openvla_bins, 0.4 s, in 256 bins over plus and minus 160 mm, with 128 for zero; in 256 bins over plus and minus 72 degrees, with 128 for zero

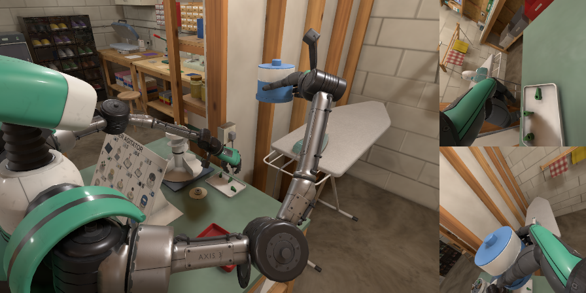R 172 -177 736, -60 -4 80, 76 -31 56, 91, tips 15 -11 123, 20 96 126, 4 95 126, -13 93 122, -28 94 107. L 52 108 1130, 6 62 79, -99 -7 12, 9, tips 15 -29 125, 15 -64 126, 7 -43 74, -9 -40 66, -21 -39 59. Base. Camera 738, 0 -87 -50

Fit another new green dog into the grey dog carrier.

128 128 128 128 128 128 202 128 128 128 128 128 128 128 128 128 128 128 128 128 128 128 126 135 155 131 137 134 25 128 128 128 128 128 128 128 128 128 128 128 128 128 128 128 128 128 128
